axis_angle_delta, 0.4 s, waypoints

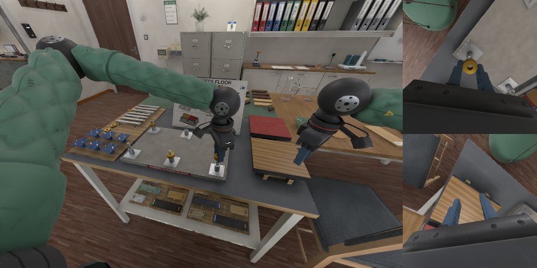R 518 -246 123, 0 0 -100, -71 70 0, 42. L 507 27 89, 0 0 -100, 90 44 0, 30. Base. Camera 146 15 454, 78 17 -60, 21 -98 0

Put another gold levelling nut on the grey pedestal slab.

right position: 0.0 0.1 0.0; rotation: -0.89 0.11 -0.45 0.1
left position: 0.0 0.0 -0.2; rotation: -0.95 0.20 -0.25 0.2; gripper: 2.0
base: 0.0 0.0 0.0
